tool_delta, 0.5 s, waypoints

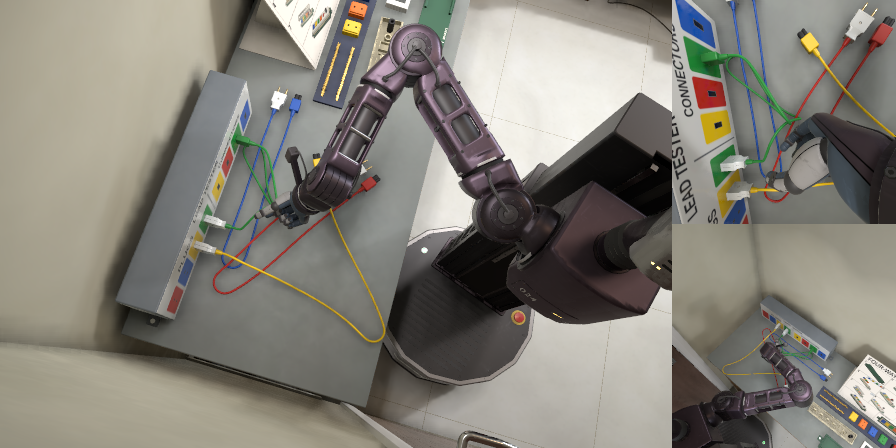R -77 990 298, -85 45 -27, 36 88 30, 19, tips 13 18 104, 13 62 105, 5 36 62, -8 34 55, -18 33 50. Base. Camera 1915, 6 96 27, 100 -6 0

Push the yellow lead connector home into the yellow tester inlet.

R525543434437529496501t500500500i499500500m500500500r500500500l500500499 B500500500
